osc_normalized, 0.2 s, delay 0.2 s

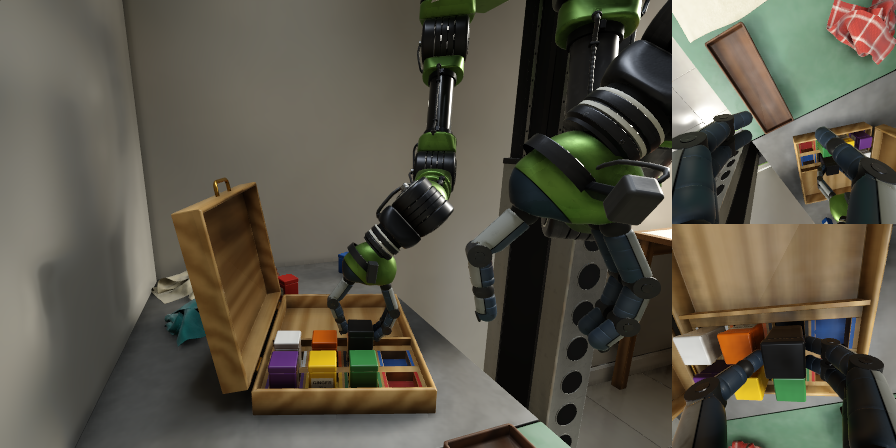R 454 182 87, 12 -3 -99, -96 25 -12, 39, tips 0 -28 145, 12 28 146, -12 28 146. L 396 489 255, 8 -5 -100, 86 -49 9, 69, tips 0 43 145, 12 -42 146, -12 -43 146. Base. Camera 639 715 399, -25 -94 -22, -97 26 0

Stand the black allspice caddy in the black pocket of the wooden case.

[0.001, -0.004, -0.008, 0.000, 0.000, 0.000, 0.61, 0.000, 0.000, 0.000, 0.000, 0.000, 0.000, 0.000, 0.000, 0.000, 0.000, 0.000, 0.000, 0.000, 0.000, 0.000, -0.10, 0.000, 0.000, 0.000, 0.000, 0.000, 0.000, 0.000, 0.000, 0.000, 0.000, 0.000, 0.000]
